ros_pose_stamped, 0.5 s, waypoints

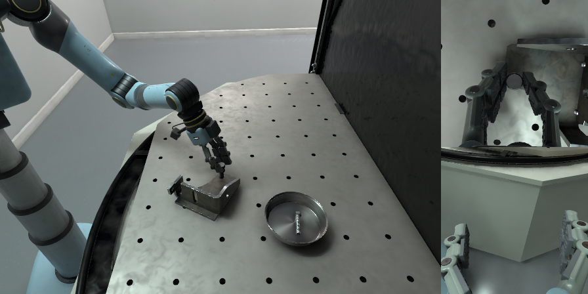R 457 -341 931, 48 81 -34, 88 -47 10, 104. L 553 439 958, 42 16 -89, 35 -94 0, 21. Camera 956 48 1500, -55 53 -64, 71 71 -2
right_pose: {position: {x: 0.4569, y: -0.3408, z: 0.9308}, orientation: {x: -0.688, y: -0.442, z: -0.513, w: 0.260}}
right_gripper: {position: 0.1040}
left_pose: {position: {x: 0.5526, y: 0.4393, z: 0.9581}, orientation: {x: -0.958, y: -0.170, z: -0.227, w: 0.042}}
left_gripper: {position: 0.0213}

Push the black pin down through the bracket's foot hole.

right_pose: {position: {x: 0.4572, y: -0.3411, z: 0.9312}, orientation: {x: -0.688, y: -0.442, z: -0.513, w: 0.260}}
left_pose: {position: {x: 0.5525, y: 0.4387, z: 0.9528}, orientation: {x: -0.958, y: -0.167, z: -0.228, w: 0.043}}
left_gripper: {position: 0.0002}
